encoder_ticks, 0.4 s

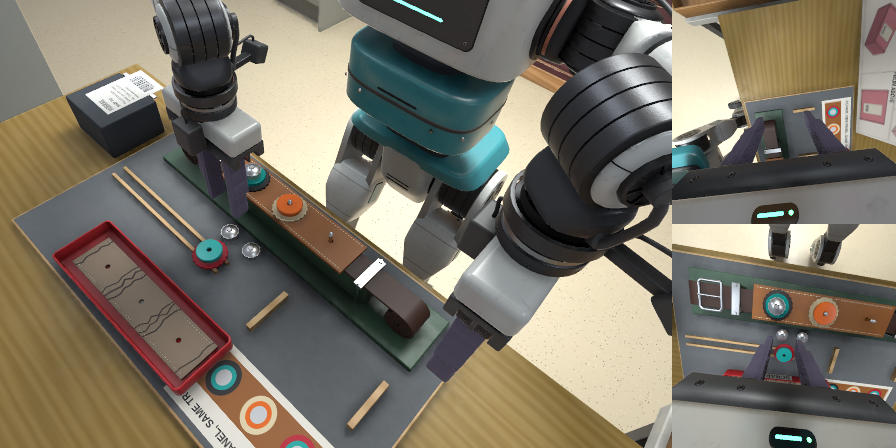R joints 102 21 -97 92 -79 87 -109, 464 -63 102, 0 0 -100, 3 100 0, 40. L joints 103 54 -82 93 99 -108 -51, 469 308 202, 0 0 -100, 100 -3 0, 74. Torso joints 352. Base. Camera 703 304 602, -50 -35 -79, -65 76 7
3207,2292,939,3092,1151,3035,807,40,3219,2664,1121,3107,3176,818,1469,74,352,0,0,2048

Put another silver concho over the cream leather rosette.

3155,2294,909,3089,1100,2986,802,40,3219,2664,1120,3107,3176,817,1469,74,352,0,0,2048
